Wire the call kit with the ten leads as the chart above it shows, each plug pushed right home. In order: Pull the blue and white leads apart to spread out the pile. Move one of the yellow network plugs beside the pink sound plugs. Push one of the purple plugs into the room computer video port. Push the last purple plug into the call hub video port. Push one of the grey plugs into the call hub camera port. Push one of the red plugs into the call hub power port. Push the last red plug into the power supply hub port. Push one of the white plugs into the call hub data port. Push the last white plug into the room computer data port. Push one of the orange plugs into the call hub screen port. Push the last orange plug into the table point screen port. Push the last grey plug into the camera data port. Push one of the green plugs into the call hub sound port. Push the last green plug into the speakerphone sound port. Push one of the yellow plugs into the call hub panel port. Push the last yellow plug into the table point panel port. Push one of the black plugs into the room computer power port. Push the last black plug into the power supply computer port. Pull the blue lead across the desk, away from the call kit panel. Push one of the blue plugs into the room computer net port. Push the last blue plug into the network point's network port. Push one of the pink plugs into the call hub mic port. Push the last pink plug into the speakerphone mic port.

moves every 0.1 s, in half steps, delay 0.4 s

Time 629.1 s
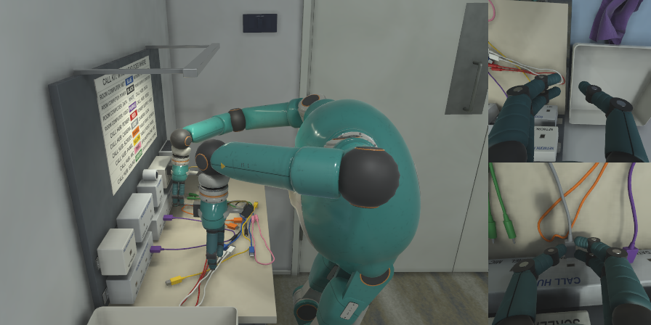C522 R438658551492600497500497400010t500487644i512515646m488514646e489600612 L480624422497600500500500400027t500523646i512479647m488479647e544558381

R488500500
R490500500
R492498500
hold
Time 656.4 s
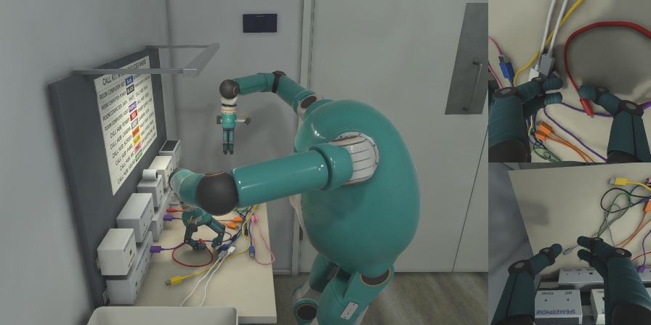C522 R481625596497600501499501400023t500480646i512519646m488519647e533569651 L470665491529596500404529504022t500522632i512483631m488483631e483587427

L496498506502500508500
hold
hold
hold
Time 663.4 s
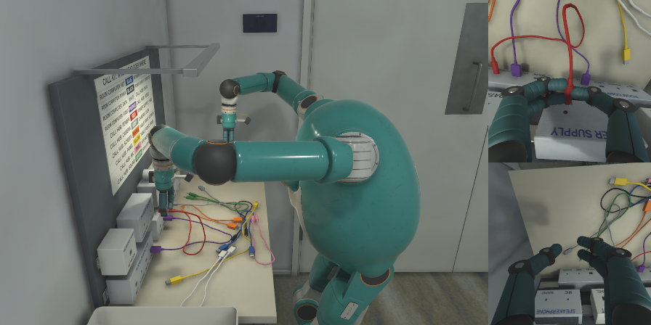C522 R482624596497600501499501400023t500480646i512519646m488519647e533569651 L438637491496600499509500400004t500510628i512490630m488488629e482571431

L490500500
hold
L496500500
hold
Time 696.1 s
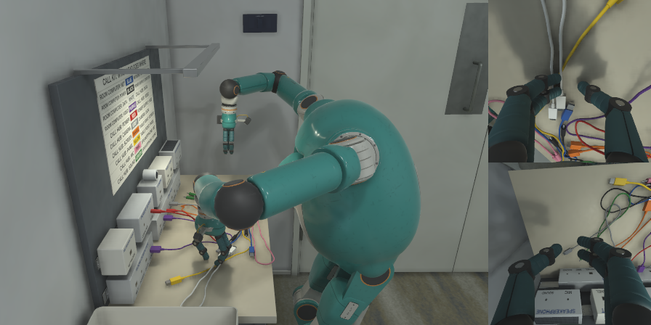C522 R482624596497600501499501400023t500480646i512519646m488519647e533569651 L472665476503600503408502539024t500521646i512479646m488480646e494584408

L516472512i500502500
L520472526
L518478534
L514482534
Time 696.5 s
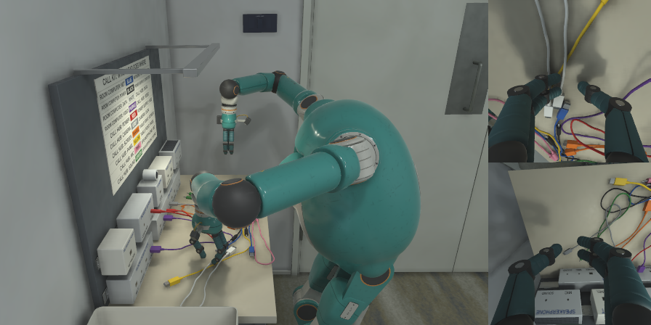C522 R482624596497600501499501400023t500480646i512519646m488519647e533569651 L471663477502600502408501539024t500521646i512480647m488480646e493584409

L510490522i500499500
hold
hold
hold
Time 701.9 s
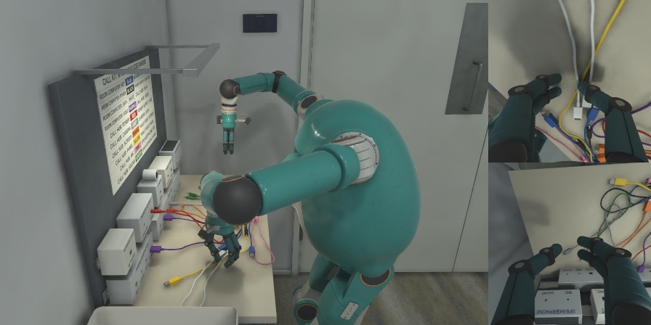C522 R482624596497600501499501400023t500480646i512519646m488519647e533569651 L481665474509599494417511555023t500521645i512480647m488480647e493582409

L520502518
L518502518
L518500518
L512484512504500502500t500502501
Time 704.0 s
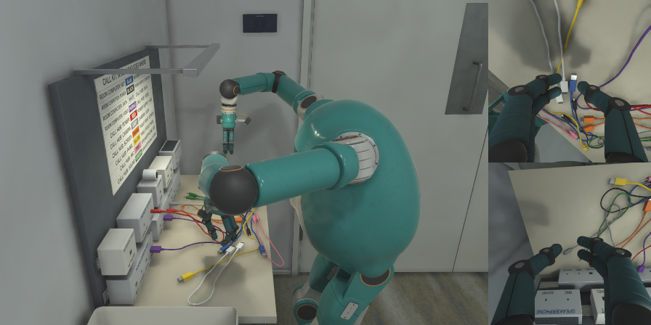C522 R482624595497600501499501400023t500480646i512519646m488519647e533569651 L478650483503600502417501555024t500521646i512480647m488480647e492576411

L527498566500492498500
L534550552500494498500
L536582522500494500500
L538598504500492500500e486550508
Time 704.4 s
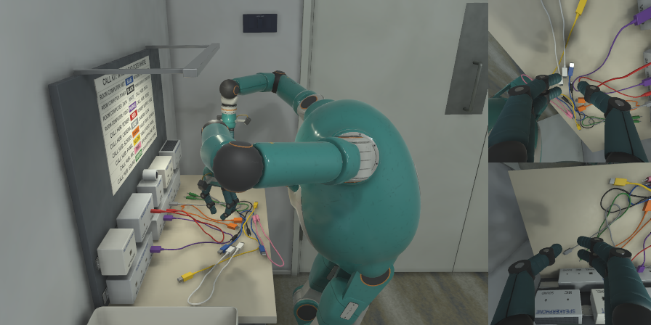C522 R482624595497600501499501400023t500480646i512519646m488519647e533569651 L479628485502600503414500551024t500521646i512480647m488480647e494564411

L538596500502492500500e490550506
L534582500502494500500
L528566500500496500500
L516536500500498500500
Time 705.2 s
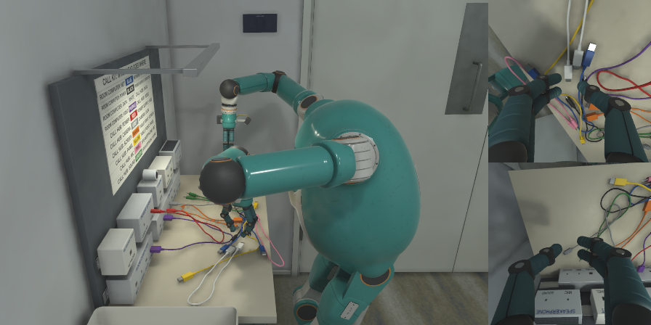C522 R482624596497600501499501400023t500480646i512519646m488519647e533569651 L493654494502600502409501542024t500521646i512480647m488480647e486578421

hold
L502518508500496500500
L502538514500494500500
L502546510
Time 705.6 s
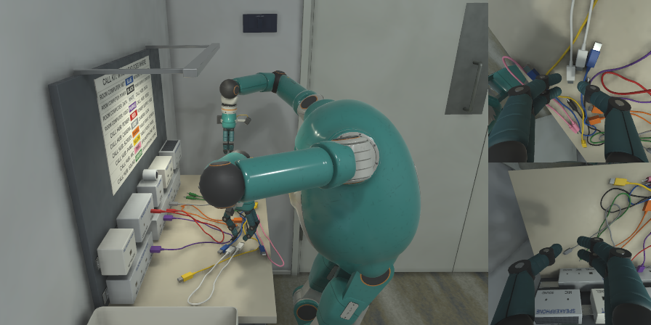C522 R482624596497600501499501400023t500480646i512519646m488519647e533569651 L493656494502600502409501542024t500521646i512480647m488480647e486580421

L500538502500498500500
L498524494
L494508488
L490502484
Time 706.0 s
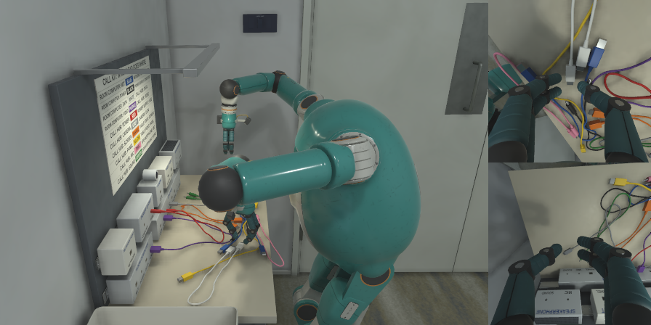C522 R482624596497600501499501400023t500480646i512519646m488519647e533569651 L494661496502600502408501539024t500521646i512480647m488480647e485583423

L492504484
L496504490
hold
hold
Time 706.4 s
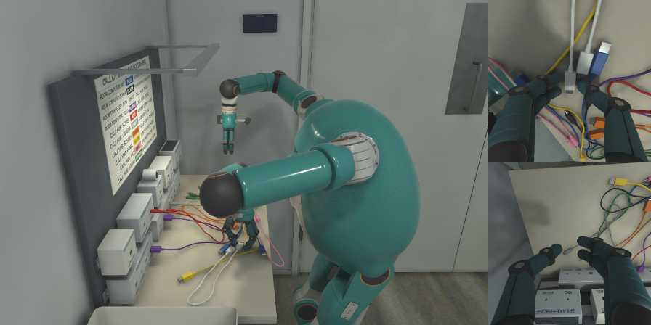C522 R482624596497600501499501400023t500480646i512519646m488519647e533569651 L493665494502600502408501539023t500521646i512480647m488480647e485586423

hold
Lt500501499
hold
hold
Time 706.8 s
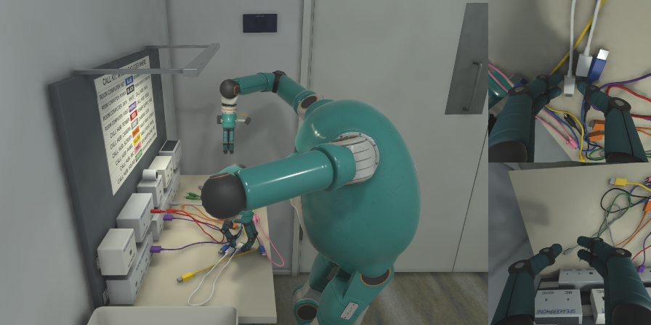C522 R482624596497600501499501400023t500480646i512519646m488519647e533569651 L492665493502600502408501539023t500520646i512481646m488480647e486586421

hold
L498502496t500500501
L496502494500502500500
Li500498501
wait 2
Lt500496500i500502501m500503500
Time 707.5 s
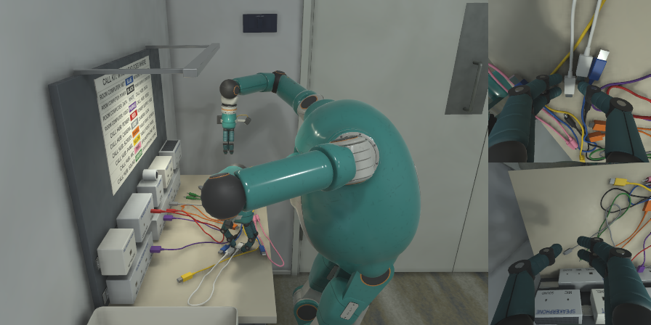C522 R482624596497600501499501400023t500480646i512519646m488519647e533569651 L492665493502600502408501539024t500521645i512481646m488480647e486586420

Lt500495500i500504500m500505500
Lt500495500i500505500m500505500
Lt500495500i500505500m500505500
Lt500499500i500505500m500505500
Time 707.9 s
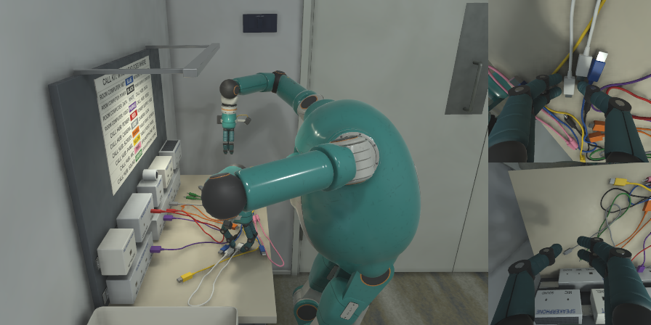C522 R482624596497600501499501400023t500480646i512519646m488519647e533569651 L492665492502600502408501540023t500521646i512481646m488480647e486586420

Lt500494498i500504499m500504499
Lt500481491i500514494m500514494
Lt500469482i500523489m500523488
Lt500466478i500526486m500527485
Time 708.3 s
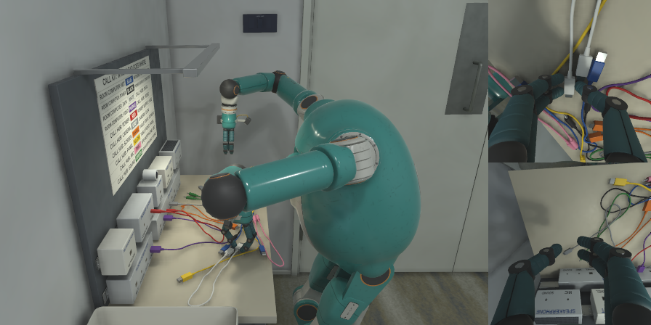C522 R482624596497600501499501400023t500480646i512519646m488519647e533569651 L492665492502600502408501540015t500516646i512484647m488484647e486586420

Li500526487m500527486
Lt500467480
Lt500468480
hold
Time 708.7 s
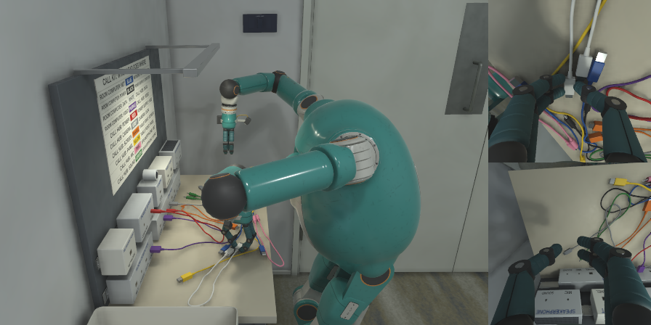C522 R482624596497600501499501400023t500480646i512519646m488519647e533569651 L492666492502600502408501540011t500514645i512486646m488486646e486586420

L500498500
L500474502500494500500
L500446508500484500500
L498444528502464500500
L494460548502446498500e482482538
L484474558502434498500
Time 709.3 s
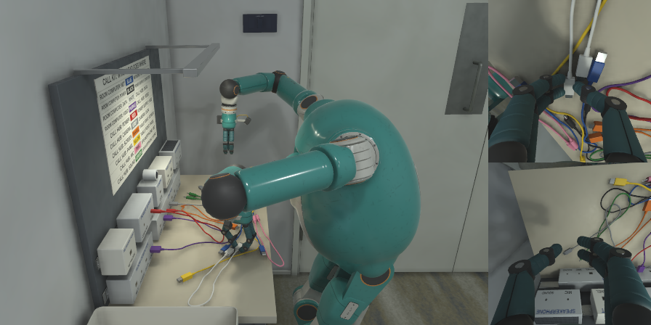C522 R482624596497600501499501400023t500480646i512519646m488519647e533569651 L492665492502600502408501540010t500513644i512486646m488486646e486586420

L472478560502432498500
L464482556502432498500
L456482552502432498500
L446488544502432500500
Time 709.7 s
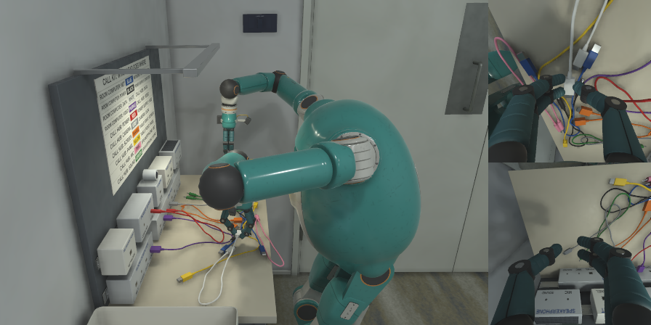C522 R482624595497600501499501400023t500480646i512519646m488519647e533569651 L491655498502600503401501516010t500513644i512486646m488486646e485581424

L438496535502432500500e490498530
L434504523504432500500e494502522
L430510511504432502500e496508514
L428512505502432502500e498510512
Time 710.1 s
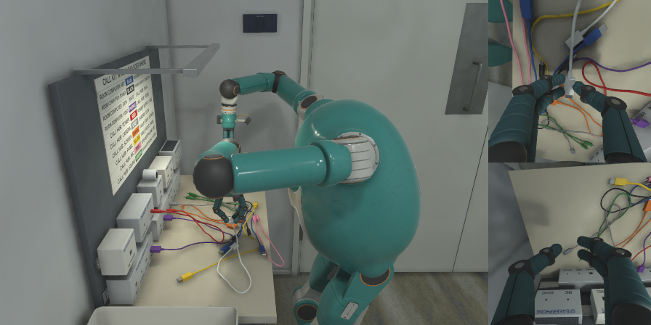C522 R482624596497600501499501400023t500480646i512519646m488519647e533569651 L484651510501600505406502466010t500513644i512486646m488486646e481581434

L430516501502432500500e498512512
L430514497502432502500
L430516493502434502500
L426514489502444502500
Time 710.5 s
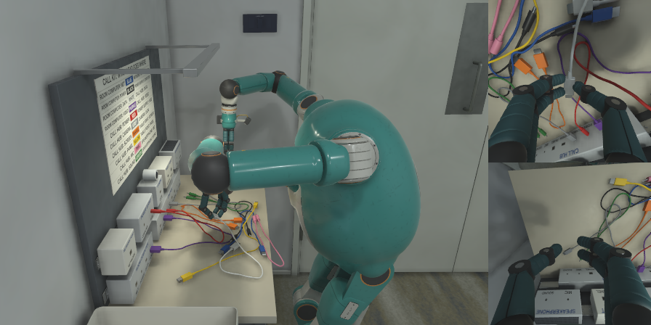C522 R482624596497600501499501400023t500480646i512519646m488519647e533569651 L469651515498600506435503424010t500513644i512486646m488486646e479581439

L422514489502460502500
L426514489500478502500
L438512489
L464508492
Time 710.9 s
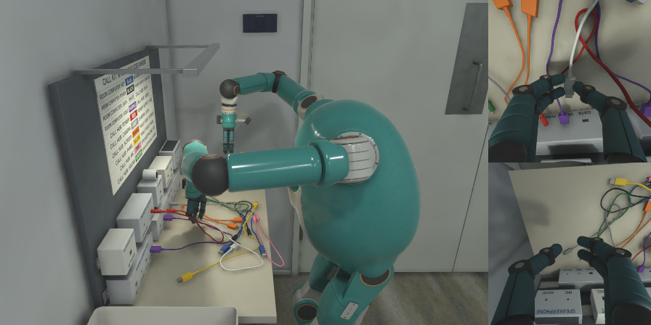C522 R482624596497600501499501400023t500480646i512519646m488519647e533569651 L454655515495600505480503402010t500513644i512486646m488486646e479584442

L488504496500500502500
L498500500
hold
hold
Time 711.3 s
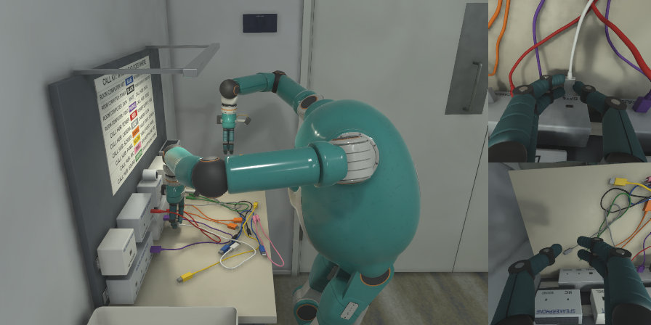C522 R482624596497600501499501400023t500480646i512519646m488519647e533569651 L439657512494600504499504400010t500513644i512486646m488486646e478587446

L494500500500500504500
L488498500500500508500
L484498500
L482498500t500468481i500527486m500528485
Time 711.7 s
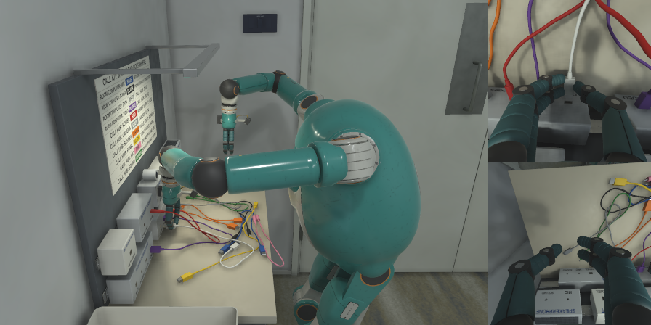C522 R482624596497600501499501400023t500480646i512519646m488519647e533569651 L437658512493600504499504400010t500513644i512486646m488486646e478587446

L482500502
L480498500
L474498500e498494512
L472498500
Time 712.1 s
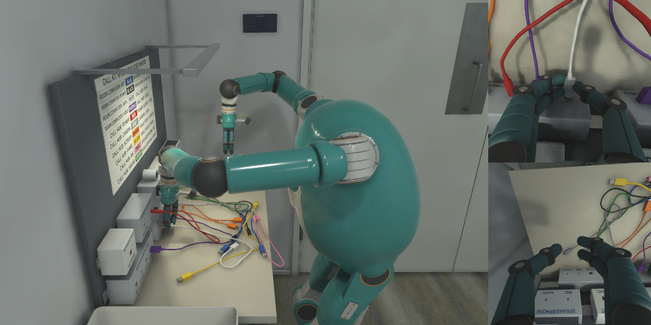C522 R482624596497600501499501400023t500480646i512519646m488519647e533569651 L434658512489599504499504400010t500513644i512486646m488486646e478587446

L476498498
Lt500467479i500526487m500527486
hold
hold
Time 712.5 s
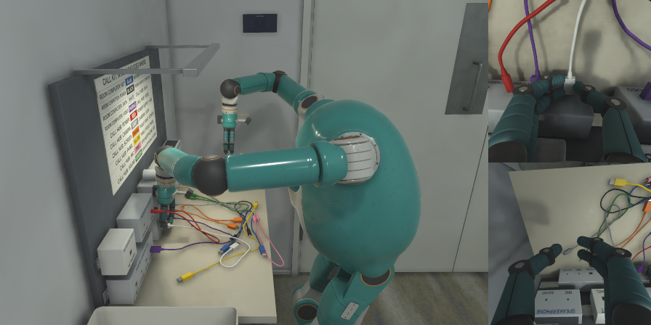C522 R482624595497600501499501400023t500480646i512519646m488519647e533569651 L432658512490599504499504400010t500513644i512486646m488486646e478587449

L492500500
L502500500
L504500500
hold
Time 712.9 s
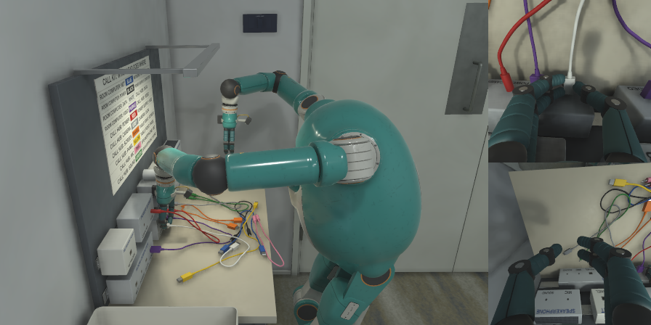C522 R482624595497600501499501400023t500480646i512519646m488519647e533569651 L432658512491600504498504400010t500513644i512486646m488486646e478587449

hold
hold
hold
Lt500482491i500514494m500514494
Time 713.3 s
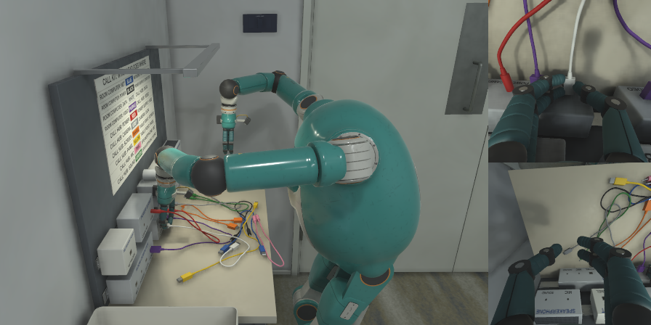C522 R481624596497600501499501400023t500480646i512519646m488519647e533569651 L432658512489599504499504400010t500513644i512486646m488486646e478587448

Lt500500501i500501500m500501500
Lt500501500i500499500m500499500
Lt500502500i500498500m500498500
Lt500503499i500497500m500497500
hold
Lm500498500
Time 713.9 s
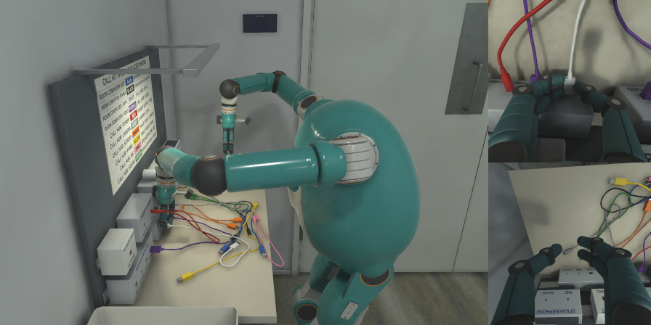C522 R482624596497600501499501400023t500480646i512519646m488519647e533569651 L432658512489599504499504400012t500514645i512485646m488485647e478587448

Lt500501500i500499500m500498500
Lt500502501i500499500
Li500499500
hold
Lt500501500
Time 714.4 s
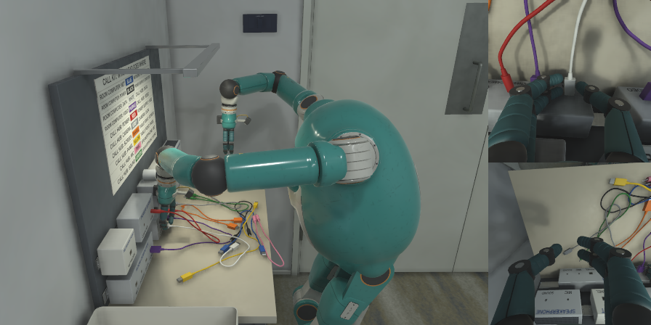C522 R482624596497600501499501400023t500480646i512519646m488519647e533569651 L433658512489599504499504400020t500519645i512482646m488482647e478587448

hold
L514490502
L538472504
L562460505500504500500
L578464503500510500500
L578474503500524498500e506476472
L564482501498546496500
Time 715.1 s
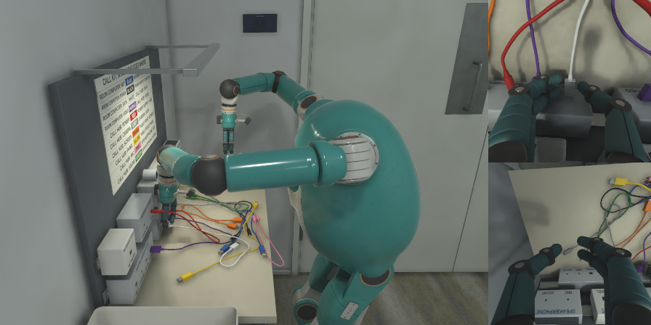C522 R482624596497600501499501400023t500480646i512519646m488519647e533569651 L435656512489599504499504400023t500521645i512481647m488481647e478586447

L552488500498562496500
L550496498498566496500
L548496494498566498500
L548496492498566498500
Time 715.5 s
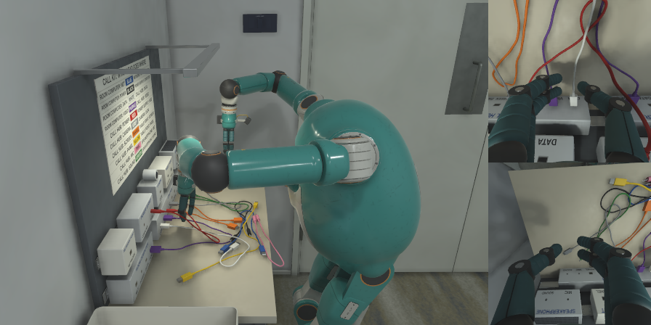C522 R482624596497600501499501400023t500480646i512519646m488519647e533569651 L450649513490599505486504401023t500521645i512481647m488481647e479581441

L548498490496564498500
L550500490496564498500
L548504486496566498500e504494484
L546506482498566500500e506494484
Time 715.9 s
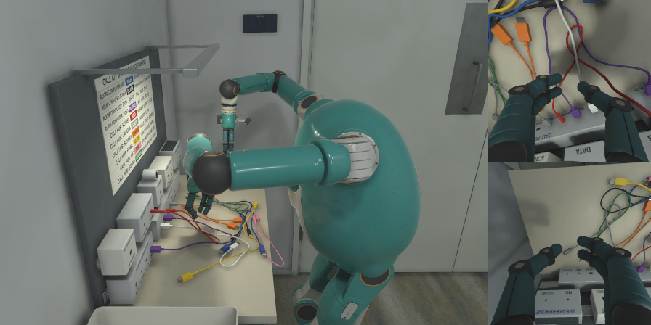C522 R482624596497600501499501400023t500480646i512519646m488519647e533569651 L461648512494600508441503419023t500521645i512481647m488481647e480580437

L542508478498566500500
L538510474496566500500
L536516470496564500500
L532516466498564500500
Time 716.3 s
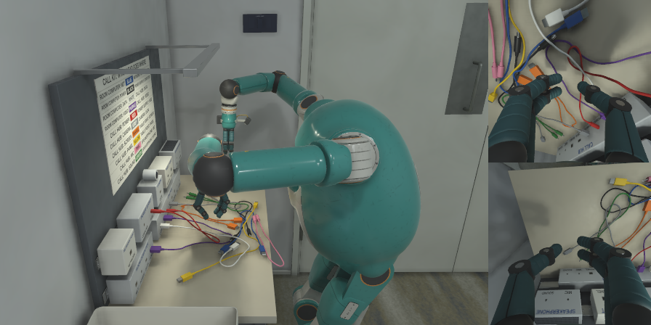C522 R482624596497600501499501400023t500480646i512519646m488519647e533569651 L471648509499600507410502456023t500521645i512481647m488481647e481579433

L530516464498566500500
L530518464496566502500
L530518464498566502500
L528518464498566502500
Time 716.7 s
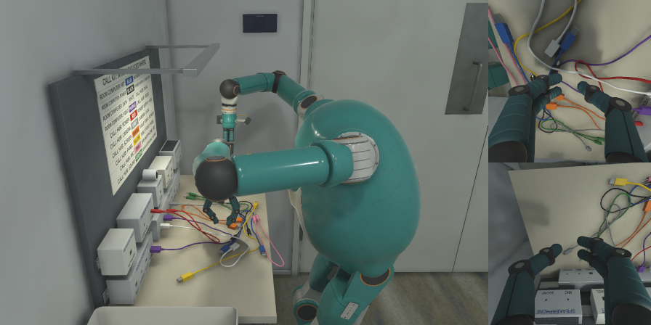C522 R482624596497600501499501400023t500480646i512519646m488519647e533569651 L480651504502600505400501504023t500521645i512481647m488481647e483580428

L522514472498550500500
L512506486498524500500
hold
L498500500500500500500
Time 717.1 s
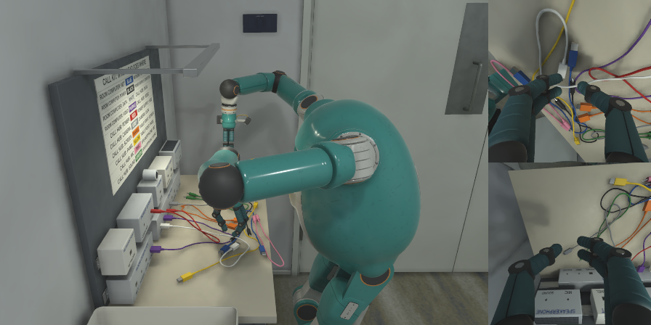C522 R482624596497600501499501400023t500480646i512519646m488519647e533569651 L486654496503600503414501551023t500521645i512481647m488481647e485581422

hold
hold
hold
L508508512492496494500
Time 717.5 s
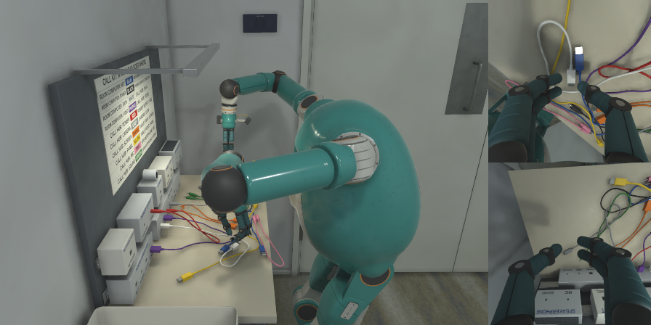C522 R482624596497600501499501400023t500480646i512519646m488519647e533569651 L488656493503600502424501564023t500521645i512481647m488481647e487581419

L516518522484494486500
L516528524482494486500e472514560
L512532518486494488500e480516548
L508532510
L504528502498500498500
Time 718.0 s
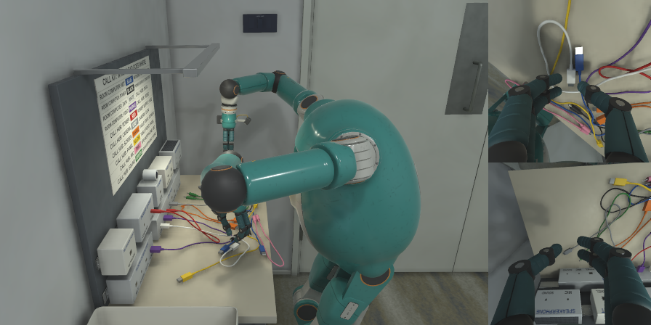C522 R482624595497600501499501400023t500480646i512519646m488519647e533569651 L489656493504600500423504563023t500521645i512481647m488481647e486582421

L502516492
L502506482
L500502476
L498502476t500501501
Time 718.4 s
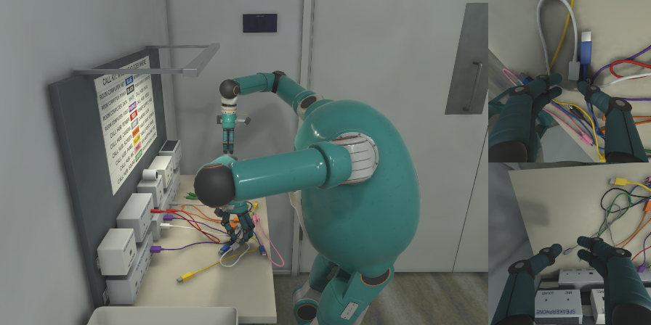C522 R482624596497600501499501400023t500480646i512519646m488519647e533569651 L492663497513599490421517559023t500521645i512481647m488481647e481586431

L494502478
L492500480
L494488486506504504500
L498474494512510510500
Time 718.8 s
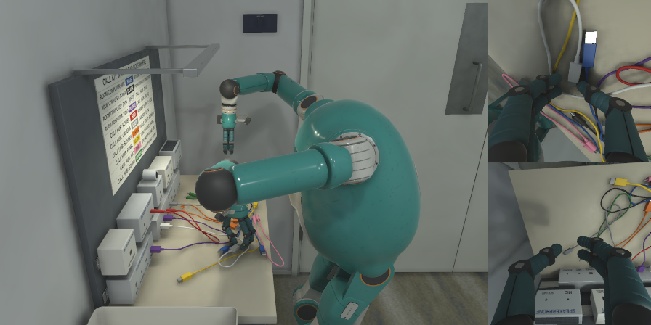C522 R482624596497600501499501400023t500480646i512519646m488519647e533569651 L492665494513599490422517560023t500520645i512481647m488481647e483586429

L500464502516512514500
L502464504516512514500
L500478502510508508500
L500492500504504502500
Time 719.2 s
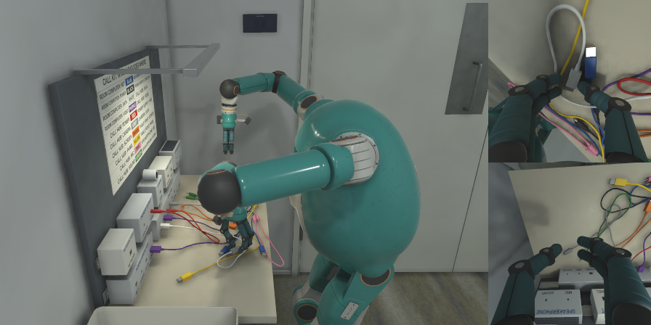C522 R482624596497600501499501400023t500480646i512519646m488519647e533569651 L491664490512599492422515561023t500521646i512481647m488481647e484585424

hold
hold
hold
L500516512500502500500
